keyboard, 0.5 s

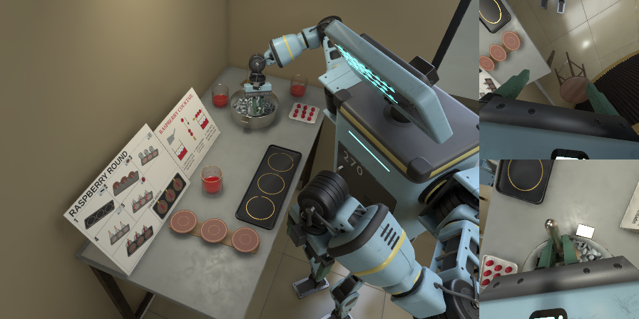R 91 1002 1207, 5 92 -38, -99 0 -13, 15. L 154 722 388, 0 100 0, 43 1 -90, 110. Base. Camera 1970, 1 74 68, 100 -1 0

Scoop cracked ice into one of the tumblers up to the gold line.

R> a2 f19 w15 i10 j1 x15
